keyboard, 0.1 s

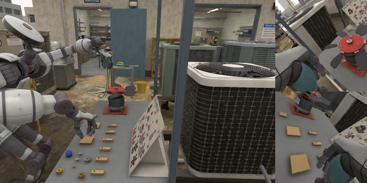R -280 534 860, 0 100 0, 69 0 73, 25, tips 21 36 153, 34 81 155, 9 80 154. L -291 308 1686, 1 100 0, -93 1 36, 27, tips 21 -35 153, 34 -81 155, 9 -82 155. Base. Camera 637, 1 31 95, 100 -2 0

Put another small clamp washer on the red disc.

R> a4 f13 s18 L> x1
